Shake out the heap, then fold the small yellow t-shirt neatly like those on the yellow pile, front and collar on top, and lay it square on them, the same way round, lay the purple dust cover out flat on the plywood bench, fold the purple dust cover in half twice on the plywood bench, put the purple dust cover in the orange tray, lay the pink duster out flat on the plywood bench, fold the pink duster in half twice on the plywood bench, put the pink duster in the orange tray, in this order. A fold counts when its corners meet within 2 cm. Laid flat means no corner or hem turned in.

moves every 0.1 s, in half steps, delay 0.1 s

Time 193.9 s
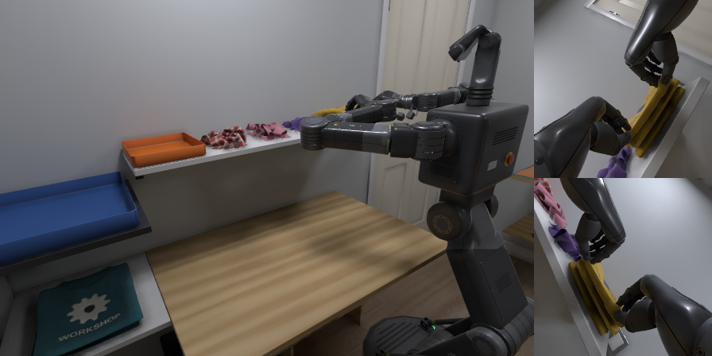C520 R621557596458558570432429517000t518539624i522554626m504552627r487547622l472548609e727545599 L593557579458558570492575434000t515460623i522447626m504450625r487453622l473451609e539559498

R501478498 L501478498e499478497
R500456500499500497500e504472493 L498456499498500499500
R497432505498500496500e506452487 L496430502497500498500
R493416507497500498500 L493416507497500498500
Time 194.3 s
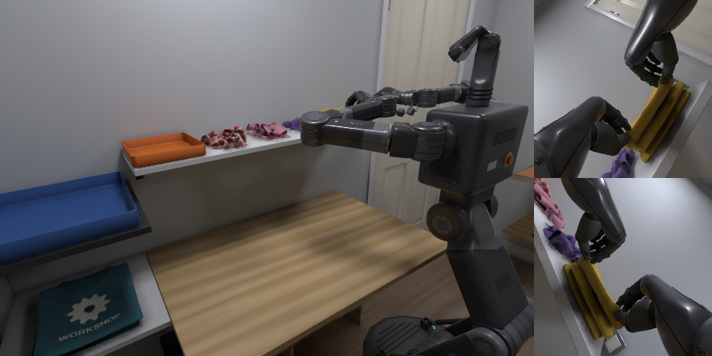C520 R621552596458559570431430518000t518539624i522554626m504552627r487547622l472548609e727543598 L593552579458558570493574433000t515460623i522447626m504450625r487453622l473451609e539555498

R492412509497500498500 L491412511495500497500
R492412514497500498500 L490412513
R489412519497500498500 L489412519497500498500
R486416522497500498500e494462487 L486416522
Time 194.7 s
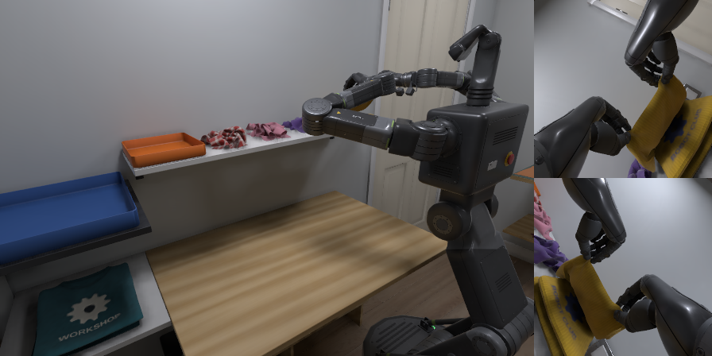C520 R619535599460561568430432520000t517539624i522554626m504552627r487547622l472548609e727533595 L591535582459561568494572431000t515460623i522447626m504450625r487453622l473451609e540545498

R483416527e489462487 L483416527498500499500
R482416529498500499500e487464487 L482418529498500499500
R482416529 L482416529499500497500
R485416524498500499500 L483416525499500497500
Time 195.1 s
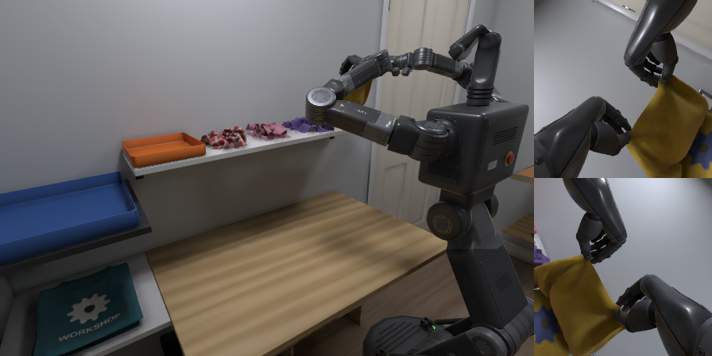C520 R615518605461563566429433521000t518539624i522554626m504552627r487547622l472548609e725525593 L587518588460563566495570429000t515460623i522447626m504450625r487453622l473451609e543537500

R489414519498500499500 L487414518498500499500
R492412514498500499500 L491412511498500499500e526452507
R495410509498500499500 L495412509498500499500e529450506
R497414505497500498500 L497412505498500499500
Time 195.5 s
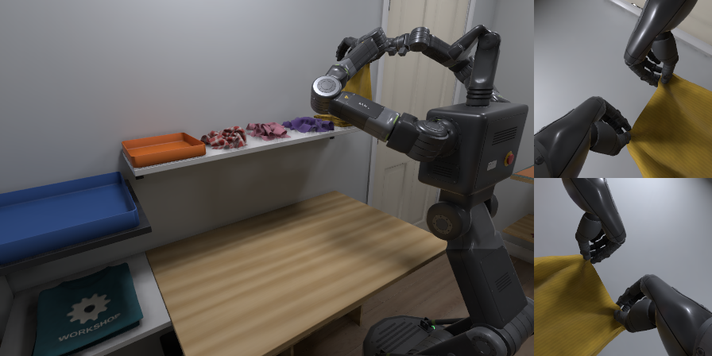C520 R612501610461565565428435522000t518539624i522554626m504552627r487547622l472548609e720519590 L584501593461565565496569428000t515460623i522447626m504450625r487453622l473451609e548529502

R499428502 L498428503498500499500
R499448502e486476484 L497448501
R500474500500500500500 L500474500500500500500
hold
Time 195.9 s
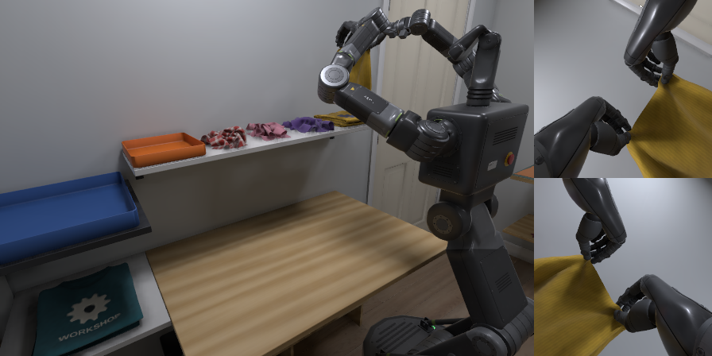C520 R612488611462567564427436524000t518539624i522554626m504552627r487547622l472548609e715512586 L584488594461567564497568427000t515460623i522447626m504450625r487453622l473451609e554521504

R501498498
L500498496
hold
hold
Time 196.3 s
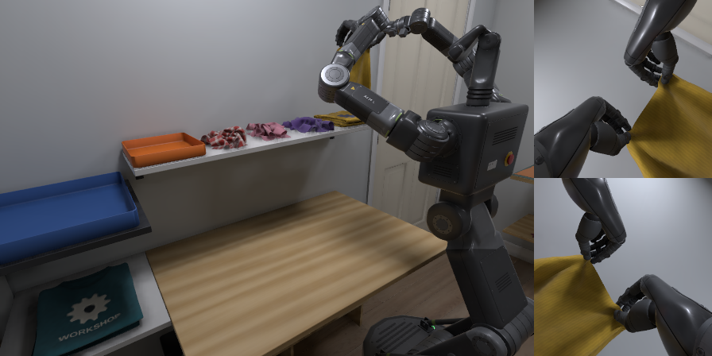C520 R612488611462567564427436524000t518539624i522554626m504552627r487547622l472548609e714512586 L584488594461567564496568427000t515460623i522447626m504450625r487453622l473451609e554520504

hold
B496503500
B487510500
R501496491 B477519501
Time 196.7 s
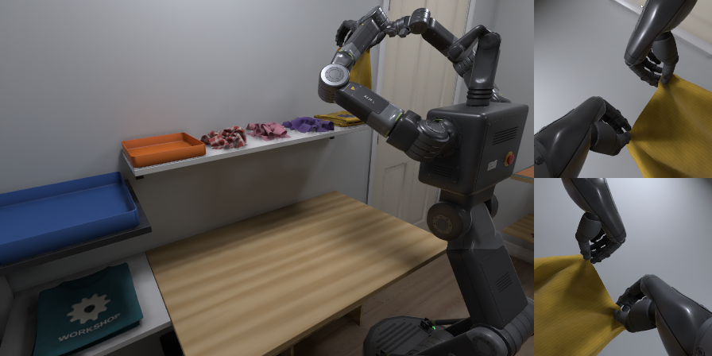C520 R612488611462567564427436524000t518539624i522554626m504552627r487547622l472548609e714512585 L584488594461567564496568427000t515460623i522447626m504450625r487453622l473451609e554520503

R499492478502500501500 B467527501
B459533501
B454537501
B450540502
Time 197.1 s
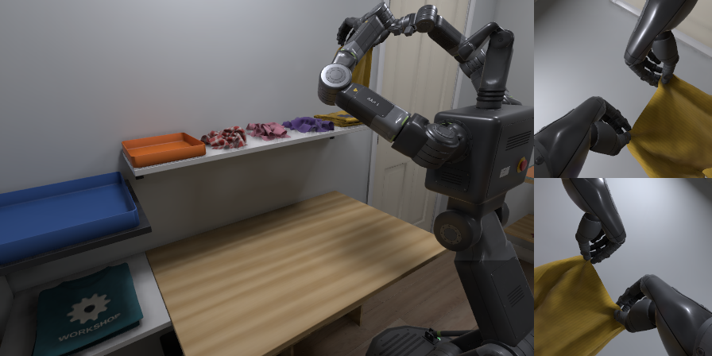C520 R609487590461566564427435523000t518539624i522554626m504552627r487547622l472548609e712511569 L581488573461566564497568427000t515460623i522447626m504450625r487453622l473451609e551520486

B448542502
B449540502
L501500505 B451539501
B457535501
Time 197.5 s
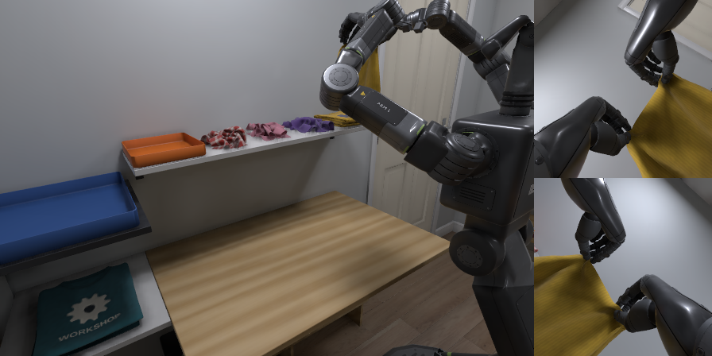C520 R605488563461567564427436523000t518539624i522554626m504552627r487547622l472548609e708512543 L576488546461567564497568427000t515460623i522447626m504450625r487453622l473451609e548520459

B463530501
B471523501
B480516501
B490508501
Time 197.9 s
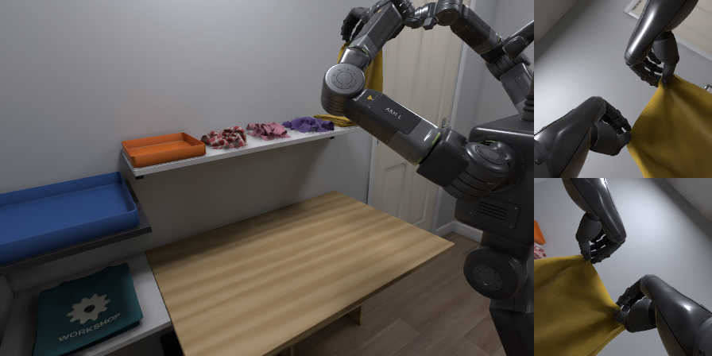C520 R602487543461566564427436522000t518539624i522554626m504552627r487547622l472548609e705512523 L573487526461566564497568427000t515460623i522447626m504450625r487453622l473451609e546520439

hold
hold
hold
hold
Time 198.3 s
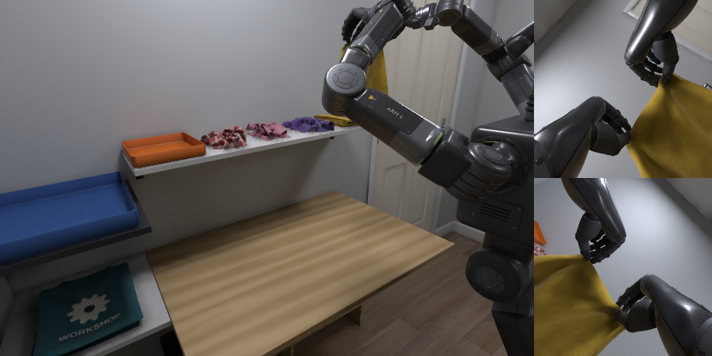C520 R602488544461567563427436523000t518539624i522554626m504552627r487547622l472548609e705512520 L574488527461567563497568427000t515460623i522447626m504450625r487453622l473451609e546520436

R498494487
hold
hold
hold
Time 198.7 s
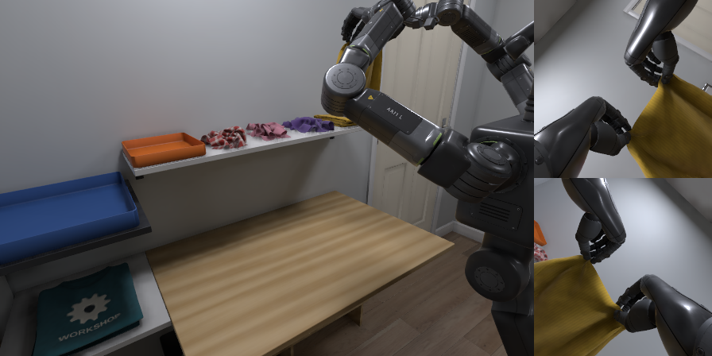C520 R602487542461567564427436523000t518539624i522554626m504552627r487547622l472548609e705512520 L574488525461567563497568427000t515460623i522447626m504450625r487453622l473451609e545520436

hold
R503498499 L503498499
hold
hold
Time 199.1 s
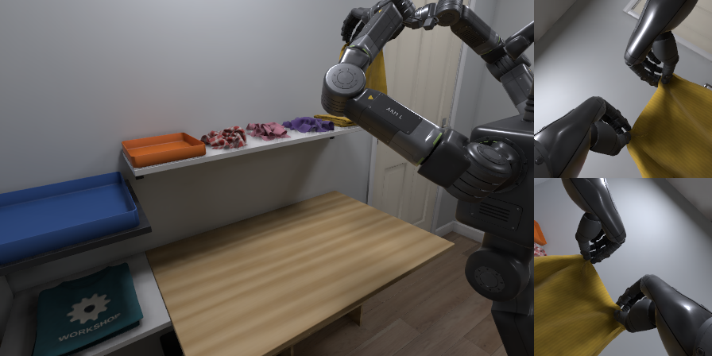C520 R602488543461567563427436523000t518539624i522554626m504552627r487547622l472548609e705512520 L574488526461567563497568427000t515460623i522447626m504450625r487453622l473451609e545520436

hold
hold
hold
hold
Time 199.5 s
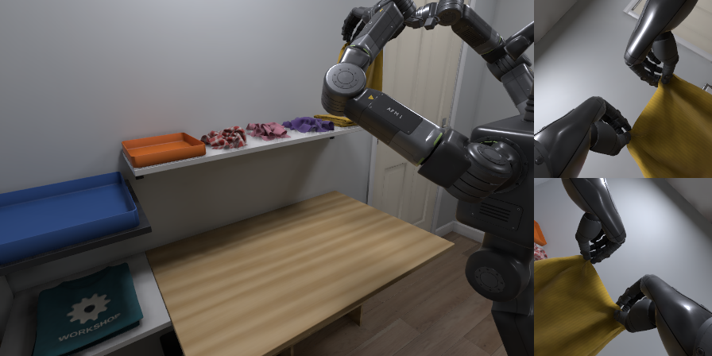C520 R602487543461567564427436523000t518539624i522554626m504552627r487547622l472548609e705512519 L574487525461567563497568427000t515460623i522447626m504450625r487453622l473451609e545520436

hold
hold
hold
hold
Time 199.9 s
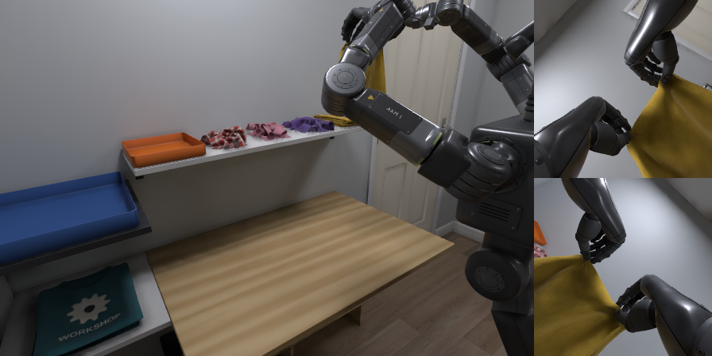C520 R602488543461567563427436523000t518539624i522554626m504552627r487547622l472548609e705512519 L574488526461567563497568427000t515460623i522447626m504450625r487453622l473451609e545520436

hold
hold
L499498497
hold
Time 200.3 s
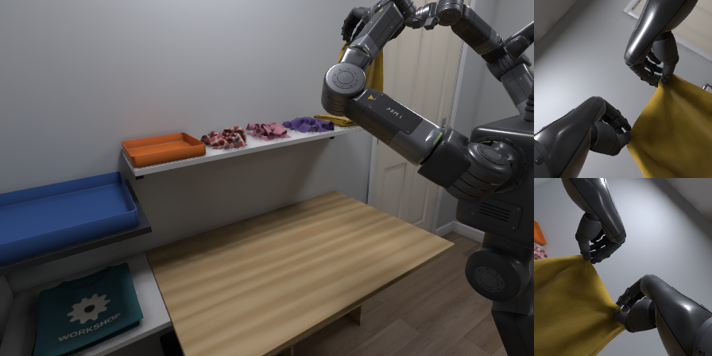C520 R602487543461567563427436523000t518539624i522554626m504552627r487547622l472548609e705512519 L574488526461567563497568427000t515460623i522447626m504450625r487453622l473451609e545520436

hold
hold
hold
hold
